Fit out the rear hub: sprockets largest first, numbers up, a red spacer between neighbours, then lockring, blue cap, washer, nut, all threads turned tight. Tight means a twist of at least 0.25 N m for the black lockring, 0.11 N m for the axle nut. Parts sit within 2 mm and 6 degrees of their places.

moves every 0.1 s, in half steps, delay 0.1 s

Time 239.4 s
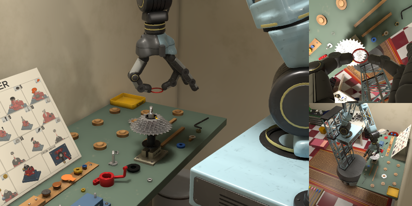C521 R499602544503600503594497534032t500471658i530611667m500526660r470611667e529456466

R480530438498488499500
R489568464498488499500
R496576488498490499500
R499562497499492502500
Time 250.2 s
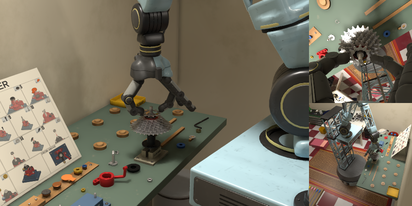C521 R495617532501600501592498538045t500465658i530612667m500532660r470617664e525457466

R500504500
hold
hold
hold
hold
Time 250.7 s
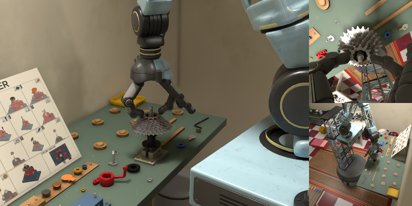C521 R495618532501600501592499538045t500465658i530612667m500532660r470617664e524458467

R500504500
R500506500
R500508500
hold
R500502500
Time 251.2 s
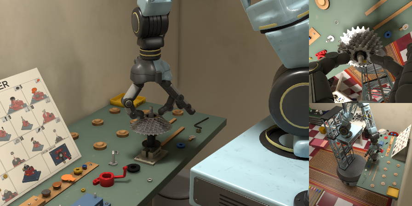C521 R495619532501600501592499538045t500465658i530612667m500533660r470617664e524458467

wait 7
Rt500502500
Rt500501500m500499500
Rt500500501m500501500
Rt500499501
Rt500499502m500502500
Rt500498503
hold
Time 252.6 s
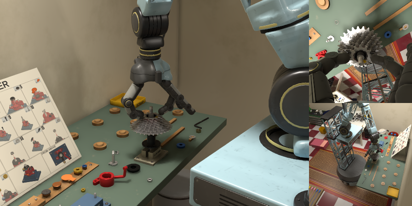C521 R495619532501600501592499538047t500464659i530612667m500534660r470617664e524458467

Rm500501500
hold
Rt500499500
hold
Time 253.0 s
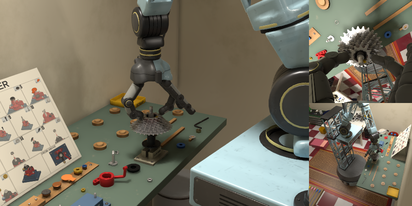C521 R495618532501600501592499538049t500463661i530612667m500535660r470617664e524458467

R502502501t500499499
R502500501t500500498
R500498500
R500498500t500500499i500505496m500501502r500503497
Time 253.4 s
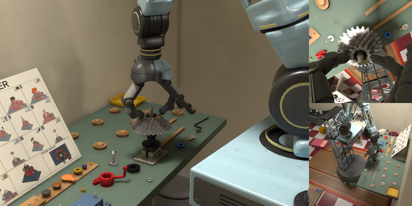C521 R495618533501600501592499538049t500463659i530612667m500535660r470617664e524458467

Rt500500501i500509493r500505496
Rt500499501i500510492
Rt500499501i500508494
Ri500505496r500505496
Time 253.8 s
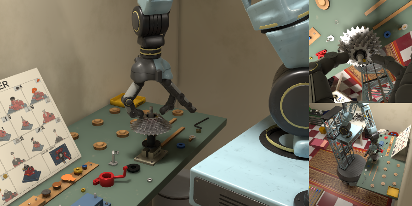C521 R495618533501600501592499538050t500462660i530620660m500536662r470620661e524458467

R500498500r500504496
R500486500i500501499
R499472497501498498500t500502498m500498498
R496462492501482498500t500502499i500499500m500497499r500501500
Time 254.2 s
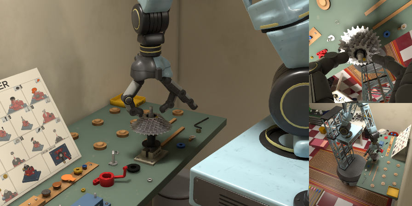C521 R495615532501600501592498538051t500462660i530624658m500536662r470624658e526457466

R493458485501462496500t500501498i500500499m500499498r500501499
R487466472502442494500t500501500i500501500m500498500r500499501
R478482460503430492500t500503499i500497503m500495498r500496503
R474500455503426492500t500500499i500501500m500500499r500502498
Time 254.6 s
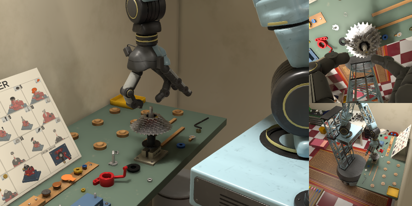C521 R493607528503600504575495566046t500464658i530624657m500533661r470622660e533453461

R474514455505426493500r500505496
R478524456504426495500t500499500r500505496
R479532457504428495500r500504496
R483538464506428496500
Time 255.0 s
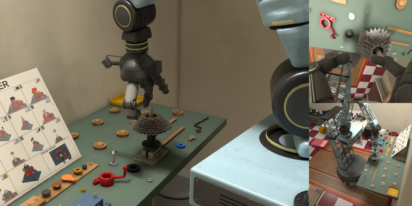C521 R488610518505599509528490595046t500464658i530625657m500534660r470624658e535452458

R485544469507426498500r500502498
R490548475506426500500r500504496
R492552480506428500500
R495554485506428500500
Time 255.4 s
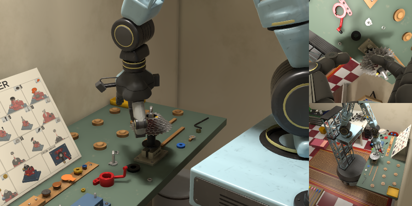C521 R485620512500599516473485595047t500464658i530625657m500534660r470622659e531454459

R497554490508426503500
R501556496507426505500
R503556499505426504500
R502556501505428504500
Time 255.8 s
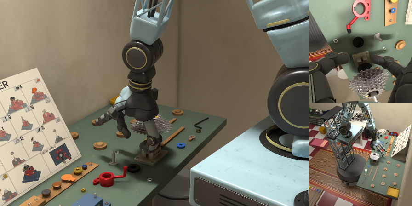C521 R484631510489598518427480565047t500464658i530625657m500534660r470622660e526457466

R504556501504432506500
R502548501502454505500
R502536501501478504500
R500520500
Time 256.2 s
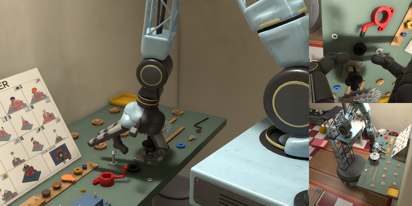C521 R484642510480597514407476529047t500464658i530625657m500534660r470622660e520463479

R502508501
R502502501500500500500
hold
R499504502
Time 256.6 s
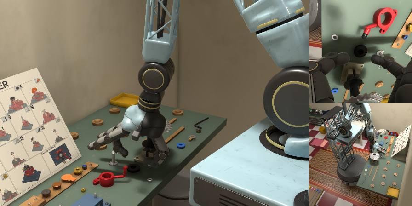C521 R484643510479597514407476527047t500464658i530625657m500534660r470622660e519464481

R498512506
R495522507
R495528509
R495528507
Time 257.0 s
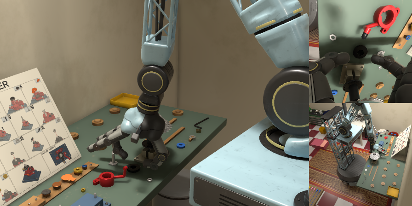C521 R484646511479597514407476527047t500464658i530625657m500534660r470622660e516466483

R496522505
R497516503
R497510501
Rt500501500m500499500r500503497
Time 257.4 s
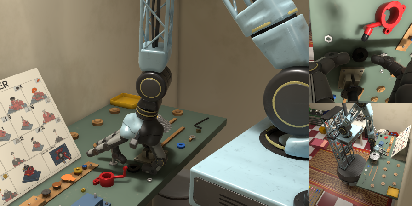C521 R483650513479597514407476527047t500464658i530625657m500534660r470622660e511470485

R500504500t500504500m500496500
R500504500
Rm500496500
Rt500505500m500496501
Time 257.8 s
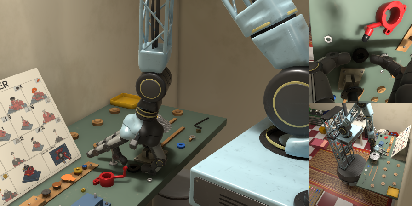C521 R483650512479597514407476527041t500466658i530625657m500531660r470621660e511470485

Rt500506500m500496501
Rm500495500
Rt500504500m500495500
Rt500503500m500495500
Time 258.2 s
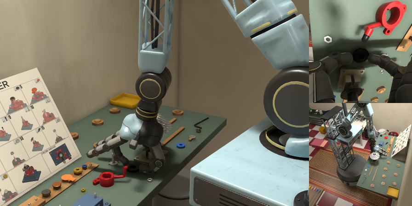C521 R483651512479597514407476527031t500471658i530625657m500526660r470621660e510470485

Rt500503500m500495500
Rt500503500m500495500
Rt500504500m500495500
R500500500t500499500m500495500
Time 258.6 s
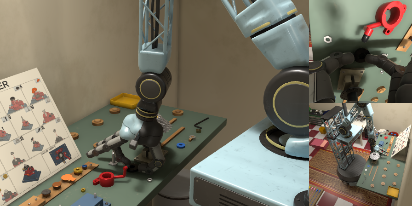C521 R483651513479597514407476527023t500474658i530625657m500520660r470621660e510470485

R501498498m500495500
R503494499m500495500
R505488498m500495500
R505480498m500495500
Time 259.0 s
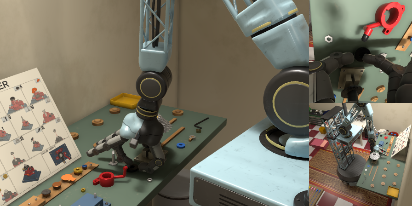C521 R483649512479597514407476527018t500473658i530625657m500514660r470621660e511470484

R506468496m500495500
R508464494m500495500
R508476496t500506498i500499501m500497498r500503497
Rt500504500i500500499m500499500r500504497
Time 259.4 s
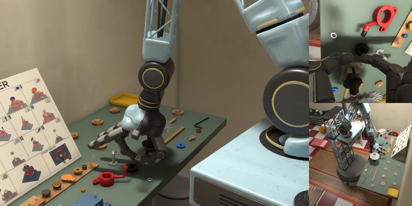C521 R485642511479597514407475527012t500473658i530625657m500508660r470621660e519464482

Rt500507500m500499500
Rt500507500i500501499m500499501
Rt500507500
Rt500504500i500505496m500507500
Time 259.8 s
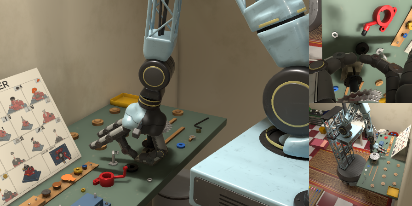C521 R485642511479597514407476527003t500480658i530621660m500507660r470624657e521463482

Rt500498500m500511500
Rt500493500i500502498m500513500
Rt500490500m500513500
Rt500488501m500512500
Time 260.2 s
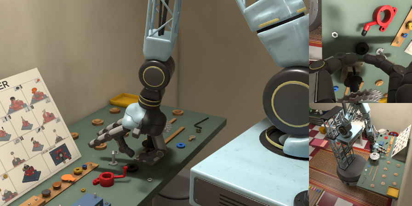C521 R485642511479597514407476527016t500479658i530625657m500518660r470625657e521463482

Rt500488501m500512500
Rt500490500m500510500
Rt500493499
hold
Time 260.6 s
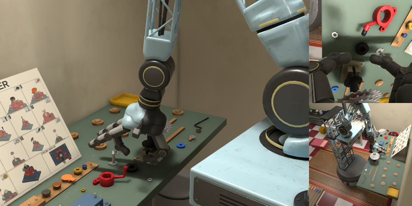C521 R485642511479597514407476527042t500467658i530625657m500532660r470625657e521463482

Rt500498500
hold
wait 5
R495514502
R488526504
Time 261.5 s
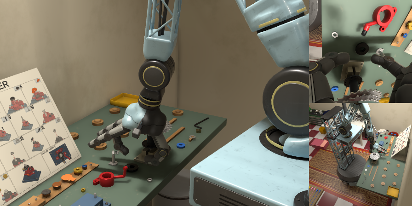C521 R485642511479597514407476527047t500464658i530625657m500534660r470625657e521463482

R485534505
R487534506
R492526506
R495518502
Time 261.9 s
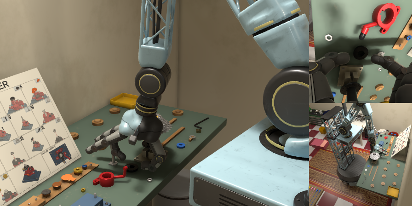C521 R482648512479597514407476527047t500464658i530625657m500534660r470625657e513468484

R498510499
R500506500t500501500m500498500
Rt500504500m500495500
R500504500
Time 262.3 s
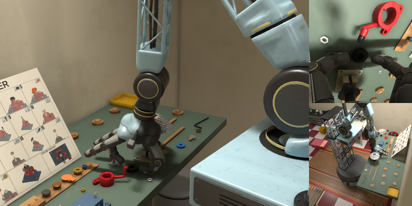C521 R481650513479597514407476527046t500464658i530625657m500533660r470625657e510470485

Rm500495500
Rt500505500m500495500
Rt500506500m500495500
Rm500495500
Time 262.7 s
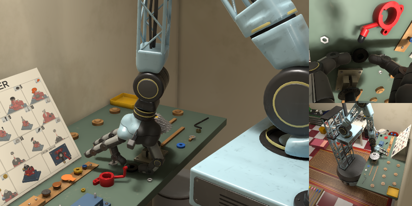C521 R481650513479597514407476527037t500467658i530625657m500527660r470625657e510470485

Rt500504500m500495500
Rt500503500m500495500
Rt500503500m500495500
Rt500504500m500495500
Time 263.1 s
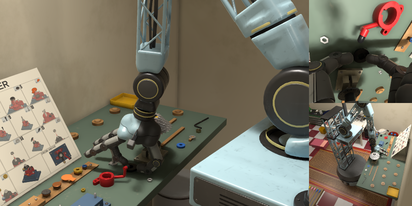C521 R481651513479597514407476527026t500472658i530625657m500521660r470625657e510471485

R502500501t500500499m500495500
Rt500499499m500495500
R500498500m500495500
R501494498m500495500
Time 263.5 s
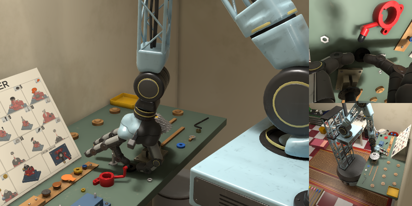C521 R482650513479597514407476527019t500474658i530625657m500516660r470625657e510470485

R503488497m500495500
R506480496m500495500
R508470496m500495500
R508464494t500506499i500498501m500497498r500498501
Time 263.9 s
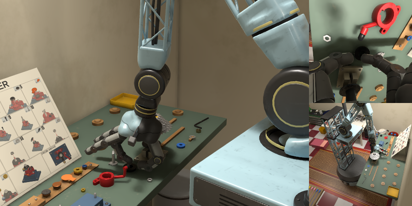C521 R482647512479597514407476527014t500473658i530625657m500510660r470625657e514468484

R505476498t500504500i500499500m500499500r500500499
R503494499t500507500i500501499m500499500r500501499
Rt500507501i500502499
Rt500507500
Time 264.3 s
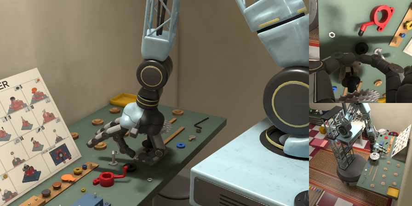C521 R483642512479597514407475527007t500477658i530624657m500507660r470624657e520464482

R500502500501502498500t500504500m500508500
R497500501501512496500t500498500m500511501
R496500499502522494500t500494500m500514500
R496500499503526492500t500490500m500513500
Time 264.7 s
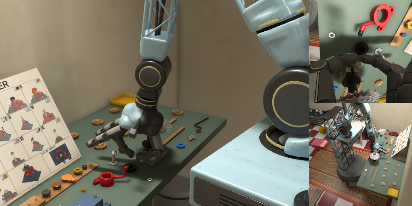C521 R483642512480597515408477531007t500482658i530625657m500513660r470625656e519464480

R497500501503528491500t500489500m500512500
R495498502504532489500t500488500m500512500
R494496500505536487500t500489501m500510500
R493498502503538486500e464510445
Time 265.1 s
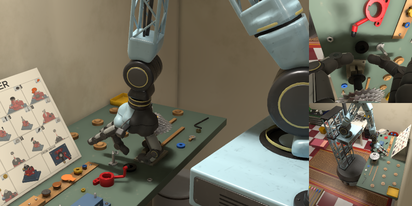C521 R483641512491598520415482549034t500471658i530625657m500528660r470625656e512464469

R492498504502546484500e465514460
R491498507500552481500t500498500
R490500505500550481500
R490506503499540485500
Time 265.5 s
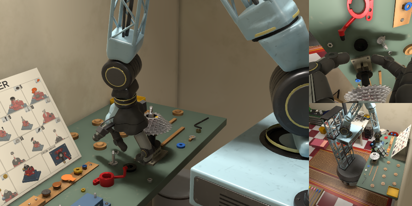C521 R481640513509597521435490575047t500464658i530625657m500534660r470625656e504467461

R494508504499524491500
R499510504499510496500
R499510502
R500510500
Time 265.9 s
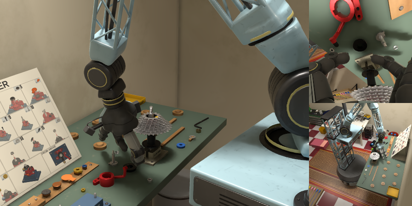C521 R480641513520596517451495587047t500463658i530625657m500534660r470625656e498472459

R500510500
R500510500
hold
hold
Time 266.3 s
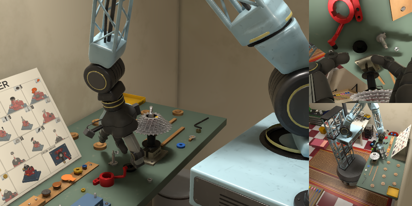C521 R480643513520596517451495587047t500463658i530625657m500534660r470625656e496473460

hold
R500512500
R500524500
R500528500
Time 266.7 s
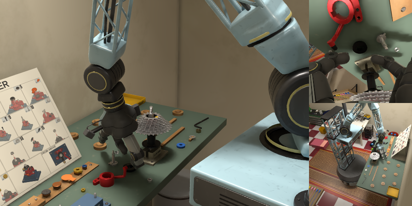C521 R480644513520596517451495587047t500463658i530625657m500534660r470625656e496473460

R500526500
R500520500
R500516500
R500510500
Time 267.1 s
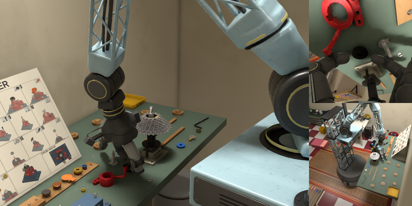C521 R480649513520596517451495587047t500463658i530625657m500534660r470625656e492477461

R500506500t500501500m500498500
R500504500t500504500m500495500
R501506498
Rm500495500
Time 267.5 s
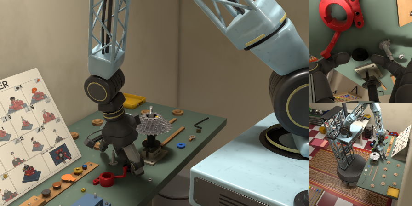C521 R480650513520596517451495587045t500464658i530625657m500532660r470625656e491478462

R500502500t500504499m500495500
Rt500506499m500495500
Rt500505500m500495500
Rt500504500m500495500
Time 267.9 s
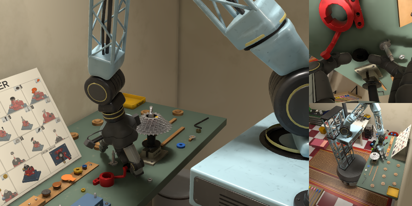C521 R480651513520596517451495587034t500469658i530625657m500526660r470625656e491478462

Rt500501499i500499501m500496498r500498502
Ri500496503m500494497r500494505
R500502500t500503498i500495504m500493497r500493506
Ri500495504r500492506
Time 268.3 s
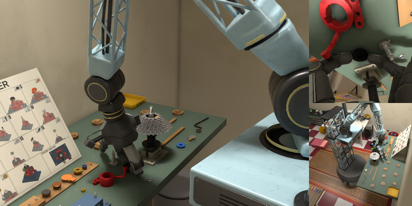C521 R480650513520596517451495587033t500470658i530623658m500526660r470623658e491478462

R500500500i500493506r500493505
R500498500t500504498i500492506m500493497r500493505
R500494500t500505498m500492497r500494504
R500486500i500496503m500491497r500494504
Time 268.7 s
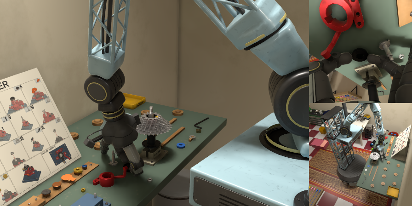C521 R480650513520596517451495587033t500469658i530616665m500525660r470614665e491478462

R502478501t500506498i500494504m500490496r500493504
R502468501t500507498i500493504r500493504
R502462501t500508497i500495503m500489495r500493504
R500476500i500494503m500488495r500494504
